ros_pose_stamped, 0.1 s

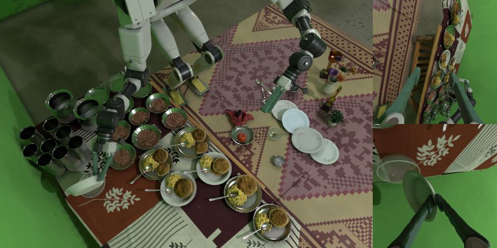R 569 -770 577, 55 -62 -55, 81 56 18, 2. L 724 21 587, 15 -75 -64, 15 -62 77, 80. Camera 1131 -619 1620, -46 24 -85, 55 83 -6
right_pose: {position: {x: 0.5694, y: -0.7702, z: 0.5773}, orientation: {x: 0.446, y: 0.759, z: -0.147, w: 0.451}}
right_gripper: {position: 0.0017}
left_pose: {position: {x: 0.7243, y: 0.0214, z: 0.5869}, orientation: {x: 0.901, y: 0.100, z: 0.038, w: 0.421}}
left_gripper: {position: 0.0798}

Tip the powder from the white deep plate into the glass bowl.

right_pose: {position: {x: 0.5694, y: -0.7699, z: 0.5777}, orientation: {x: 0.445, y: 0.759, z: -0.148, w: 0.452}}
right_gripper: {position: 0.0000}
left_pose: {position: {x: 0.7243, y: 0.0213, z: 0.5870}, orientation: {x: 0.901, y: 0.100, z: 0.038, w: 0.421}}
